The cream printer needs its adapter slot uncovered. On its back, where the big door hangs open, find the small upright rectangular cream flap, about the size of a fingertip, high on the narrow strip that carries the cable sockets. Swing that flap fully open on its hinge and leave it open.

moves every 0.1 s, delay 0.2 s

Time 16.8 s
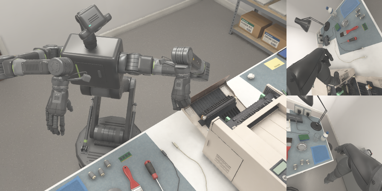C548 R423719416500600500484500401096t515488623i521606624m504606625r487607622l472604602e354692465 L546728445545589502548474584023t516481610i517429606m506456573r490460565l479461559e570732503

L510510501504513485500t500501499i499498500e502505507
L510510502504513485500t500502500i499496501e502505507
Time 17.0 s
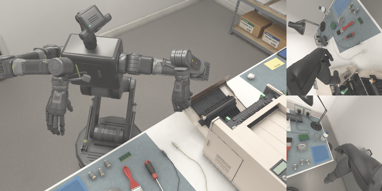C548 R423719416500600500484500401096t515488623i521606624m504606625r487607622l472604602e354692465 L548729445554584499553467578022t516479607i517429607m506456574r490460565l478461559e570733503

L510510502504513485500e502506508
L510510501503514484500e501507510
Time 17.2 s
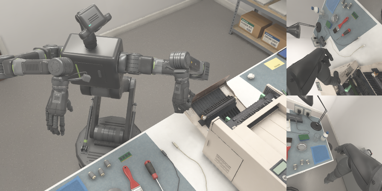C548 R423719416500600500484500401096t515488623i521606624m504606625r487607622l472604602e354691465 L551731445562578497555459572025t516481606i516426607m506457574r490460566l478461559e570733505

L510510502503514484500
L510509502503513485500
